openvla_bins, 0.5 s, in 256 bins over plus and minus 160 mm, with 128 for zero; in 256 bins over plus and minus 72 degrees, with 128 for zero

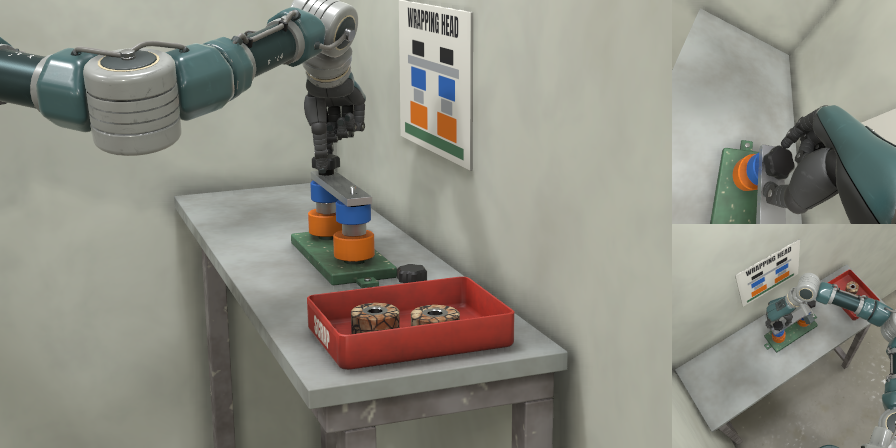R -15 -92 1562, 3 97 25, 12 -26 96, 29, tips 15 16 124, 15 78 126, 6 44 74, -10 40 66, -21 39 60. Base. Camera 455, -3 -96 -26

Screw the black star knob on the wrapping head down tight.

128 128 128 127 87 117 45 128 132 128 128 122 128 128 128 128 128 128 128 128 128 128 128 128 128
